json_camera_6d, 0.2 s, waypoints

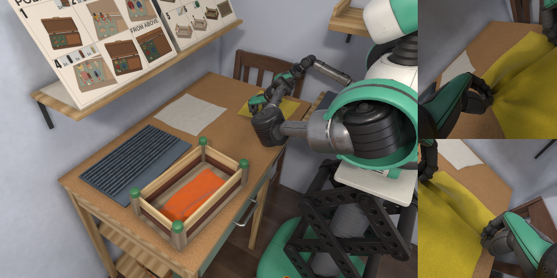R 347 -221 1435, 1 76 65, -88 -30 36, 0, tips 18 38 123, 24 51 124, 7 45 125, -10 42 56, -22 41 51. L 221 -108 1299, 1 77 64, 75 42 -52, 0, tips 20 -45 122, 23 -60 124, 7 -48 124, -10 -43 56, -22 -41 51. Base. Camera 1585, 0 -76 -65
{"right": {"position": [0.347, -0.221, 1.435], "rotation": [-0.471, 0.573, -0.670, -0.882, -0.301, 0.362], "gripper": 0.000, "thumb": [0.018, 0.038, 0.123], "index": [0.024, 0.051, 0.124], "middle": [0.007, 0.045, 0.125], "ring": [-0.010, 0.042, 0.056], "little": [-0.022, 0.041, 0.051]}, "left": {"position": [0.221, -0.108, 1.299], "rotation": [0.666, -0.483, 0.569, 0.746, 0.421, -0.517], "gripper": 0.000, "thumb": [0.020, -0.045, 0.122], "index": [0.023, -0.060, 0.124], "middle": [0.007, -0.048, 0.124], "ring": [-0.010, -0.043, 0.056], "little": [-0.022, -0.041, 0.051]}, "base": [0.000, 0.000, 0.000]}

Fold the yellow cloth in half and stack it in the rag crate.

{"right": {"position": [0.345, -0.231, 1.426], "rotation": [-0.466, 0.575, -0.672, -0.885, -0.298, 0.359], "gripper": 0.000, "thumb": [0.017, 0.055, 0.116], "index": [0.022, 0.045, 0.122], "middle": [0.005, 0.037, 0.119], "ring": [-0.010, 0.043, 0.056], "little": [-0.021, 0.040, 0.052]}, "left": {"position": [0.221, -0.118, 1.290], "rotation": [0.667, -0.482, 0.568, 0.745, 0.430, -0.510], "gripper": 0.000, "thumb": [0.017, -0.058, 0.115], "index": [0.022, -0.056, 0.122], "middle": [0.005, -0.042, 0.120], "ring": [-0.010, -0.043, 0.056], "little": [-0.021, -0.041, 0.052]}, "base": [-0.001, 0.001, 0.000]}
